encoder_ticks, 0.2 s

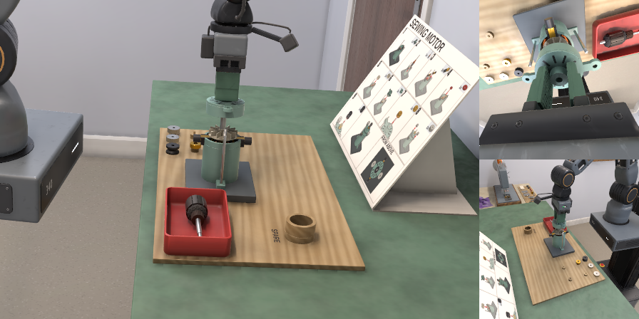R joints -16 14 113 -6 54 15, 448 97 985, 1 -8 -100, 8 -99 8, 23. Torso joints 482. Base. Camera 505 -1205 1409, -2 92 -39, 99 5 8
1863,2202,3331,1983,2666,2216,23,482,0,0,2048

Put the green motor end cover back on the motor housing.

1862,2212,3335,1982,2652,2223,15,482,0,0,2048
